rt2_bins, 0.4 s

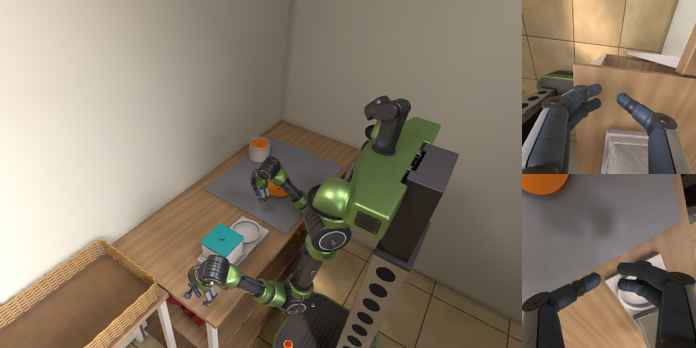R 516 -78 917, -2 2 -100, -91 42 3, 20, tips 0 -19 130, 12 19 131, -12 18 130. L 395 452 883, 0 0 -100, 100 2 0, 21, tips 0 20 145, 12 -18 146, -12 -18 146. Base. Camera -120 918 2009, 42 -66 -63, -82 -57 5

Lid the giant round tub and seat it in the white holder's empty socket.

0 134 52 110 127 127 118 215 128 128 128 128 128 128 128 128 128 128 128 128 128 128 128 213 128 128 128 128 128 128 128 128 128 128 128 128
